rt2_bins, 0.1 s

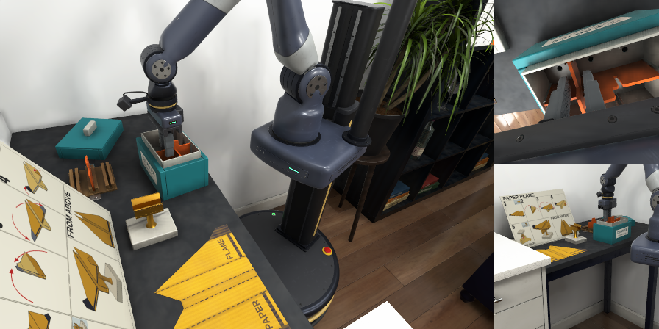R 419 -163 111, 0 0 -100, -23 -97 0, 19. Base. Camera 768 398 541, -63 -51 -59, -67 74 8

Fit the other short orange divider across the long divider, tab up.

0 128 128 128 128 128 128 211 128 128 128
